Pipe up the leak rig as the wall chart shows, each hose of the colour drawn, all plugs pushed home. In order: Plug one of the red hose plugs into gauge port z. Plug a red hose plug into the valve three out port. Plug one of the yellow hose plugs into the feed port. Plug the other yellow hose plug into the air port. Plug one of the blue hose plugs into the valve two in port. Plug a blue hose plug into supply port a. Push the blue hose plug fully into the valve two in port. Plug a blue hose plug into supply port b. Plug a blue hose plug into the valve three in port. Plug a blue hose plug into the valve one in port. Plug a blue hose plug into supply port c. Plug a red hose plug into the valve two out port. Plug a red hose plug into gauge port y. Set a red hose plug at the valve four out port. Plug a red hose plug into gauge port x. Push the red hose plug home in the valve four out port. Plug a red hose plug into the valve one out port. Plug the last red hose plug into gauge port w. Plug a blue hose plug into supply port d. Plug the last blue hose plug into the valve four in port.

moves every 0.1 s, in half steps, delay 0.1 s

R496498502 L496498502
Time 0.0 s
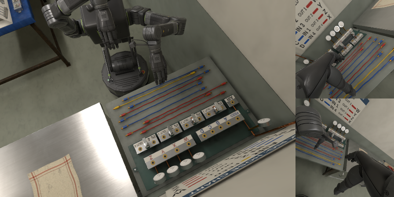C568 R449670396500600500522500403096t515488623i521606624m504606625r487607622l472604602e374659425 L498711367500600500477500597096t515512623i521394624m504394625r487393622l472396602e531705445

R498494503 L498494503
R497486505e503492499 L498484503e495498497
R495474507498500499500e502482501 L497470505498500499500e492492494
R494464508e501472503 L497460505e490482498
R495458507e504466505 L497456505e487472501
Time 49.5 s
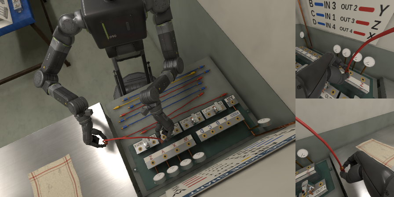C568 R434719276565571475464500407001t516536624i517559626m507545562r490543556l478542551e350704359 L503714276480571433406506534000t516463624i516441625m507455563r489457556l478458551e524717382

R499496504 L452528419500498500500e453442446
L465538424e471434448
L482542444e483446461
L492538465e485464476
L496534483e489480487
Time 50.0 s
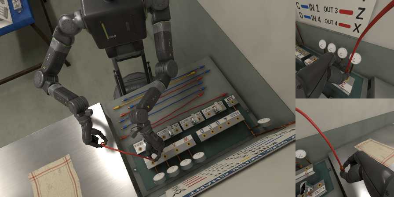C568 R433718276564572474462500407001t516536624i517559626m507545562r490543556l478542551e351704358 L493723257482572433406506532000t516463624i516441625m507455563r489457556l478458551e513703368

R501496504 L496526493e490488491
L499514498t505468484i507532483
Lt503476489i505525488m500499499l500500499
Lt502484494i503518493r500499499
Li503517493
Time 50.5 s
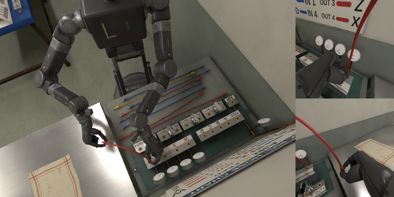C568 R433718277564572474462500407001t516536624i517559626m507545562r490543556l478542551e350703359 L492728254481572433406506533001t516463624i516441625m507455562r489457555l478458551e512700367

hold
Lr500500501
R503496503 L503498505
R505496503 L505498505
R505496503
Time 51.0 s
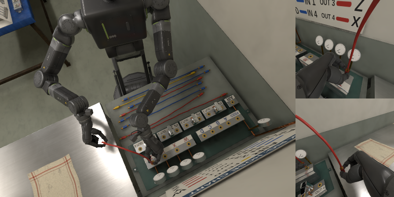C568 R434718276564572474462500407001t516536624i517559626m507545562r490543556l478542551e350703358 L493728254481572433406506533002t516464624i516441625m507454562r490457556l477458550e512700367

hold
hold
L503504505501500502500
L504512507e506498499
L505512505e509494498
L501504502e505492495
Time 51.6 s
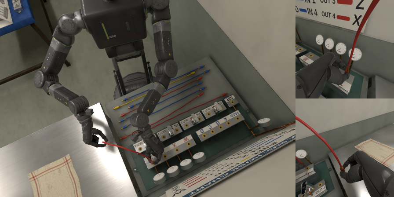C568 R434718277564572474462500407001t516536624i517559626m507545562r490543556l478542551e351703358 L493730255480572434406504533002t516464624i516441625m507454562r490457556l477458550e513700367

L501504502e501494496
L501506504e501494496
L501506502e501492496
L501508502e501494496
L503512503t501482493i503519492m500501501l501500501e501494496
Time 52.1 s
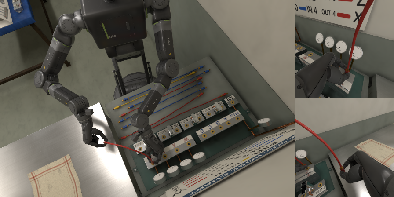C568 R434718277564572474462500407001t516536624i517559626m507545562r490543556l478542551e351704358 L493731255480572433406505533002t516464624i516441625m507454562r490457556l477458550e514699366

L503514503t502478491i504523490e499494498
Lt502474489i505526488e497496497
Lt502471487i505529486
Lt502468484i504532483
Lt503465482i506535480
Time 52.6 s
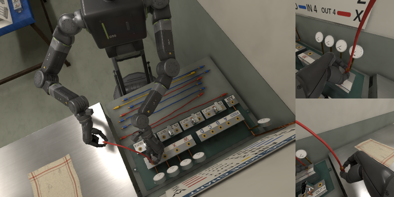C568 R434718277564572474462500407001t516536624i517559626m507545562r490543556l478542551e351704358 L493733255480572433406504533000t517463624i517441625m507455563r490456556l478458551e515698366

hold
hold
L501512504501500502500t504463480i508537478
L501520504503500505500i508538478e498500500
L501528506i508538477e499498498
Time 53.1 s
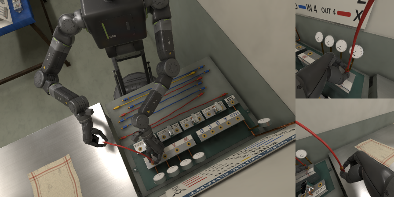C568 R434718277564572474462500407001t516536624i517559626m507545562r490543556l478542551e351704358 L493733255480571433406504533000t517463624i516441625m507455563r490456556l478458551e515698366

L499534506e496500499
R502498500 L498536508t503463479e494504501
L497538505e494504501
L496532507e496500499
Le496500499
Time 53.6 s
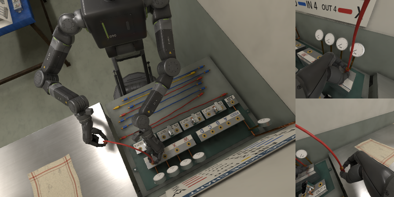C568 R434718277564572474462500407001t516536624i517559626m507545562r490543556l478542551e351704358 L493735255479571433406503533000t519462623i516440625m507455563r490456556l478458551e516696365

L501518502
L506506501
L506506499
hold
hold
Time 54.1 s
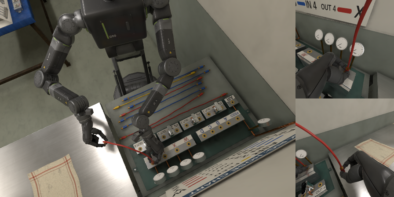C568 R434718277564572474462500407001t516536624i517559626m507545562r490543556l478542551e351704358 L493735255479572433406503533000t519461623i516439625m507455563r490456556l478458551e517695365

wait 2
L503506503t502466482i508538479
L503502503t500483493i503520493
L503498503t500501500i500501500
L503498503i500499500
L505496505t500501500i500498500
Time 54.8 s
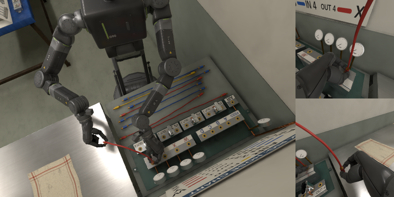C568 R434718277564572474462500407001t516536624i517559626m507545562r490543556l478542551e351704358 L493735255479572434406502533000t519462623i515439626m507455563r490456556l478458551e517695365

L505488512t500501499i500498499
L509476523t500502499i500497499
L513458538t498507500i500496500m500500502r500500503l500500502
R507498506 L518448554t497507501i500497500m500501507r500502506l501502505
R530496513 L522458563t497506501r501504505l500501503e567502522
